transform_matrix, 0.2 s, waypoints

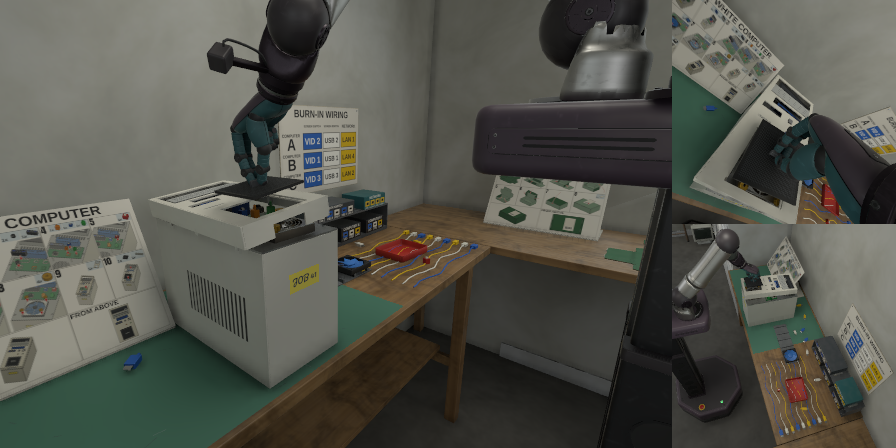R 453 244 341, 1 -12 -99, 100 -5 2, 1, tips 15 41 124, 24 56 126, 7 57 124, -10 42 57, -22 41 52. Base. Camera -26 614 422, 63 -73 -26, -76 -65 0
matrix: 0.050 0.999 0.012 0.453 0.992 -0.048 -0.121 0.244 -0.120 0.018 -0.993 0.341; gripper: 0.001; thumb: 0.015 0.041 0.124; index: 0.024 0.056 0.126; middle: 0.007 0.057 0.124; ring: -0.010 0.042 0.057; little: -0.022 0.041 0.052
base: 0.000 0.000 0.000

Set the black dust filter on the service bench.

matrix: 0.051 0.998 0.025 0.454 0.997 -0.049 -0.065 0.227 -0.064 0.028 -0.998 0.347; gripper: 0.000; thumb: 0.018 0.060 0.116; index: 0.022 0.046 0.122; middle: 0.006 0.049 0.121; ring: -0.011 0.042 0.057; little: -0.021 0.041 0.051
